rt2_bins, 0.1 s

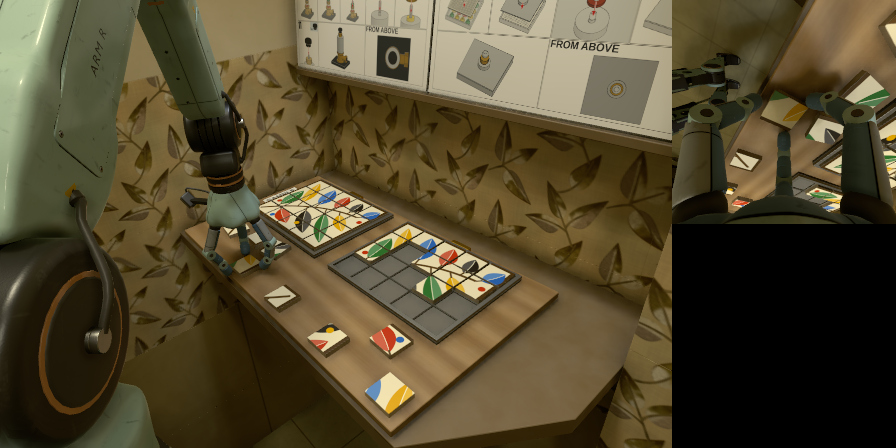R 386 252 833, 0 0 -100, 96 -29 0, 57, tips 0 -36 147, 32 18 147, -32 18 146. Base. Camera -68 -288 1294, 70 50 -51, 54 -84 -9

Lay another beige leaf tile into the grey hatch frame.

0 128 128 127 128 128 128 153 128 128 128 128 128 128 128 128 128 128 128 128
